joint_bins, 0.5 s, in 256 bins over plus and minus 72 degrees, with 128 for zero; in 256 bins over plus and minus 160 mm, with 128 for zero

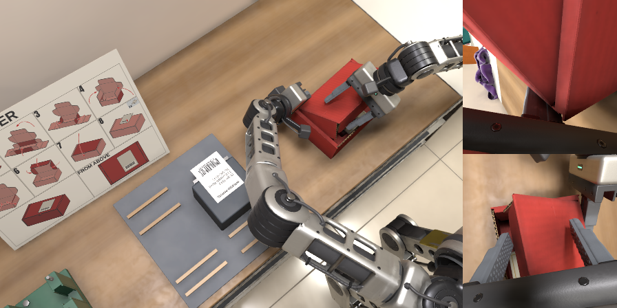R joints 80 27 -70 106 78 -73 155, 451 33 118, 23 52 -82, 93 12 34, 71. L joints 102 29 -128 74 0 40 164, 555 40 48, 10 -82 -56, 14 57 -81, 0. Torso joints 377. Camera 201 541 1059, 31 -23 -92, -59 -81 1

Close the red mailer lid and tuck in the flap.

127 125 127 118 139 126 123 164 128 128 128 128 128 128 128 0 129
